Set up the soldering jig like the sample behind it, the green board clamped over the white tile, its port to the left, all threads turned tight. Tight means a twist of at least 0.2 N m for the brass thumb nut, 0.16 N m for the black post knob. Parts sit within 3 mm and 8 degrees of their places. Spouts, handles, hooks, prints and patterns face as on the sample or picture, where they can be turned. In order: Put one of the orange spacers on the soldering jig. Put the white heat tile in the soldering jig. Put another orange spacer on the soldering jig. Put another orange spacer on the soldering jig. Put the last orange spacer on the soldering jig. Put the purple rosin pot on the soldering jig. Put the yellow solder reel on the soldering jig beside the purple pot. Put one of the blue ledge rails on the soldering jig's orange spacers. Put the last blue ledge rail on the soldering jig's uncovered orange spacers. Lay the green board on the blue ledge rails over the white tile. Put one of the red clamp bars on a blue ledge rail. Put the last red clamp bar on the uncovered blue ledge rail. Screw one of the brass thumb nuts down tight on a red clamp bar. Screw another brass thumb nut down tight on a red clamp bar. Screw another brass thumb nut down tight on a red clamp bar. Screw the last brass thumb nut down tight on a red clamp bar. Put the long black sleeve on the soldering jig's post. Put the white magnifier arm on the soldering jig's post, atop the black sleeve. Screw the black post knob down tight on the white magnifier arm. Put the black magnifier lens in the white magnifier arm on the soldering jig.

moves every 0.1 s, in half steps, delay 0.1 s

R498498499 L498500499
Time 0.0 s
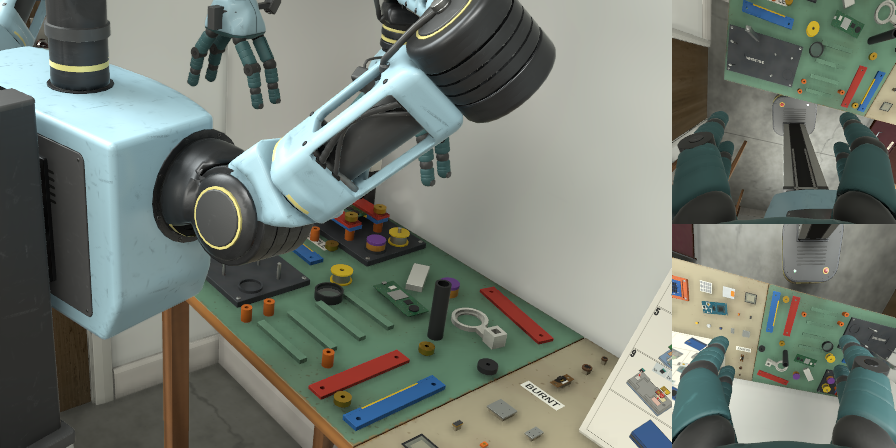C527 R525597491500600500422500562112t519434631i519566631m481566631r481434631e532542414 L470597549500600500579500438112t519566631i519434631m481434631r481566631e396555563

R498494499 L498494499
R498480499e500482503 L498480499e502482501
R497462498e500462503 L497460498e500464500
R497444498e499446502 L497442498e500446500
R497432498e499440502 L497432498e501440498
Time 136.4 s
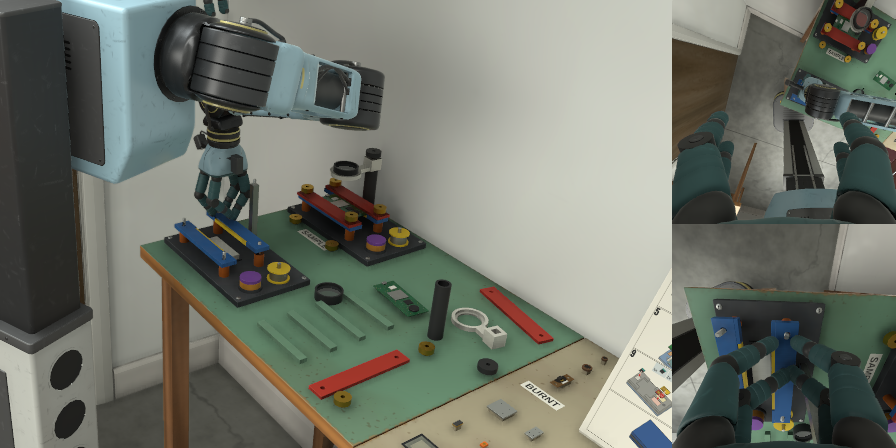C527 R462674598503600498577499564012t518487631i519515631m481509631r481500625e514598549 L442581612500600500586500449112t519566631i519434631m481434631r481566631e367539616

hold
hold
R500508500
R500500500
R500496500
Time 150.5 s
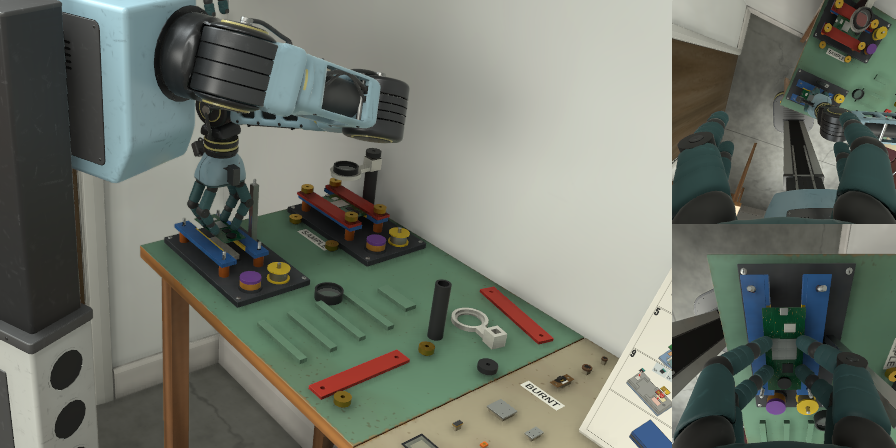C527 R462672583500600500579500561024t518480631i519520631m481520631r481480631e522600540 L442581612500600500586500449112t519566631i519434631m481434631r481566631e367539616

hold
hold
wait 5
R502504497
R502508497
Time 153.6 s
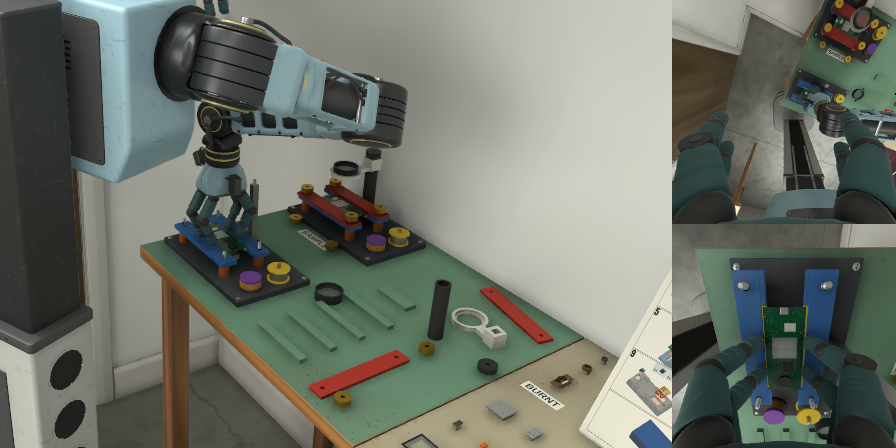C527 R462676583500600500579500561039t519473631i519528631m481527631r481473631e522601540 L442581612500600500586500449112t519566631i519434631m481434631r481566631e367539616

hold
R498484499t500505500i500495500m500496500r500505500
R498464499
R500436500t500505500i500495500m500495500r500505500
R501420496t500505500i500495500m500496500r500505500
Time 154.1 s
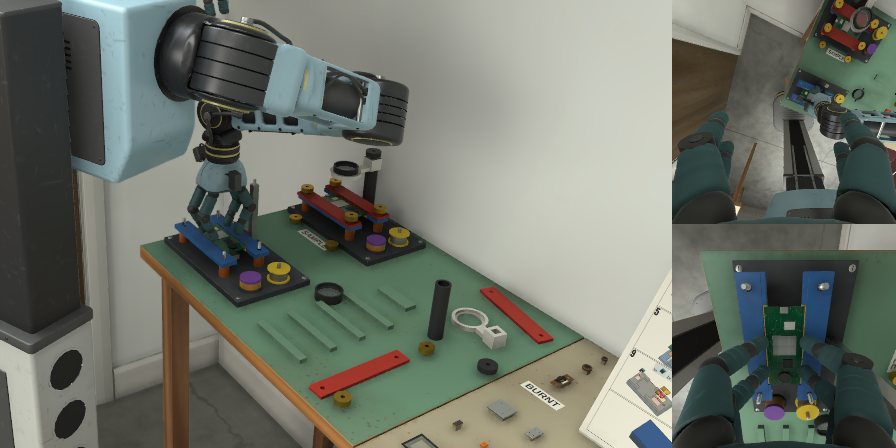C527 R462673583500600500579500561030t519477631i519524631m481523631r481477631e522600540 L442581612500600500586500449112t519566631i519434631m481434631r481566631e367539616

R506416492500504500500i500495500m500496500r500505500
R514424483500510500500i500497499r500504499
R536440464500518500500t500505498i500491497m500491497r500509497
R560458440498528499500t500502499i500497499m500498499r500503499
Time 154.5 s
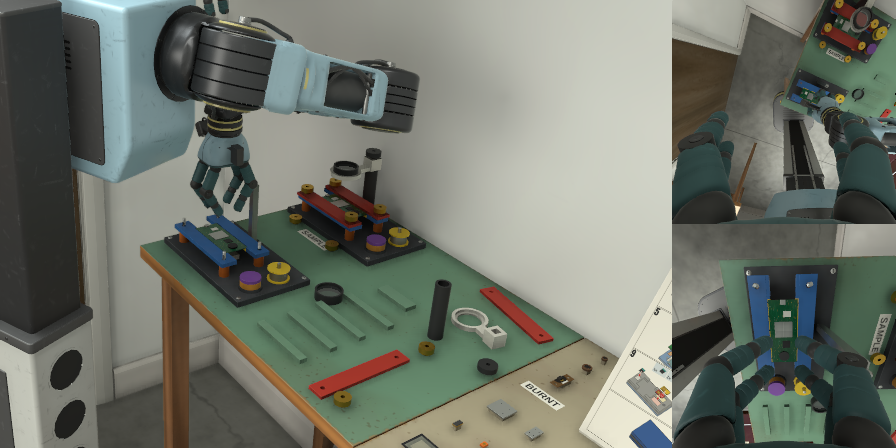C527 R464661582500600501581500559022t519481631i519519631m481519631r481482631e525595539 L442581612500600500586500449112t519566631i519434631m481434631r481566631e367539616

R585476422498538499500t500505499i500492498m500493498r500508498
R600490408498548499500t500500501i500501501m500500501r500500501
R610502403498556499500t500503500i500495499m500494499r500505499e563474362
R611512402497562500500t500497501i500505502m500504502r500494502e552474350
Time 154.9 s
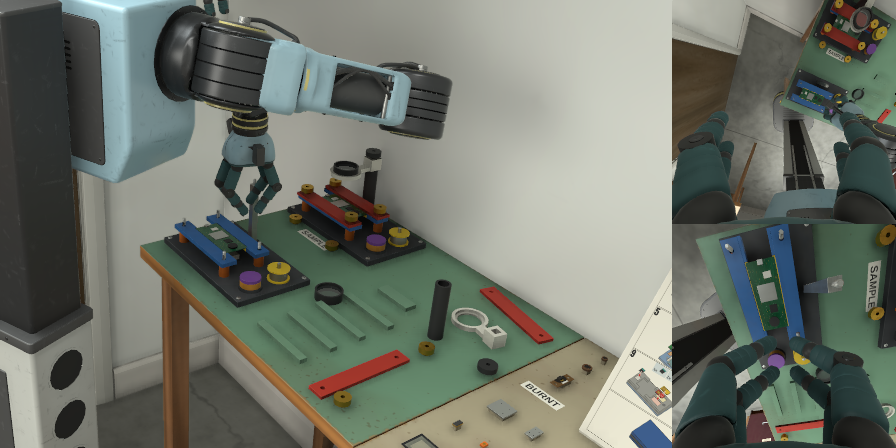C527 R477657571500600501591500541013t519485630i519514629m481514629r481487630e535592526 L442581612500600500586500449112t519566631i519434631m481434631r481566631e367539616

R608518402499564502500
R605524399497568500500
R602526397498570499500r500497501
R599528397498570499500
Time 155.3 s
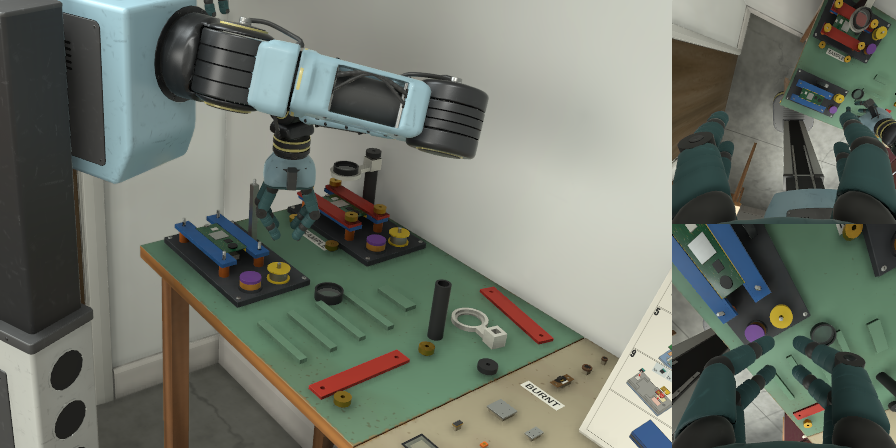C527 R494659556499600500600501507019t519483631i519517631m481517631r481482631e542588501 L442581612500600500586500449112t519566631i519434631m481434631r481566631e367539616

R596530395498570499500
R591530391498570499500
R585532389500568497500
R579534384500566497500
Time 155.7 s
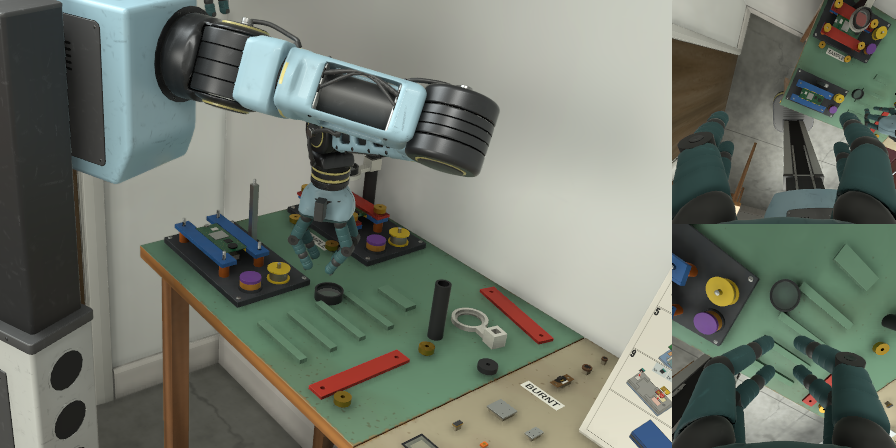C527 R510664539499600500595501468019t519482631i519518631m481518631r481482631e540582477 L442581612500600500586500449112t519566631i519434631m481434631r481566631e367539616

R573538379498564499500
R564540374498560499500
R551542374498554499500e442454421
R536542380498548499500e447464438
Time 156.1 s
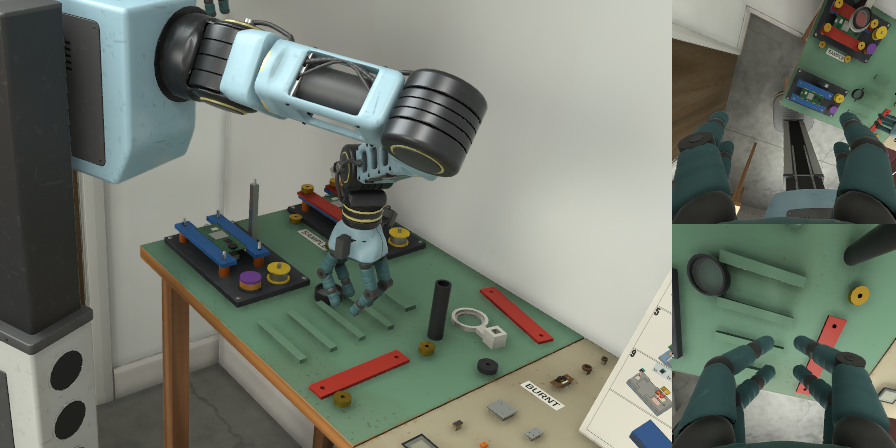C527 R521671520499600500578501438019t519482631i519518631m481518631r481482631e531574459 L443581611500600500586500449112t519566631i519434631m481434631r481566631e367540616

R521544396498538499500
R508546419500530500500
R501544447
R500538472500510500500
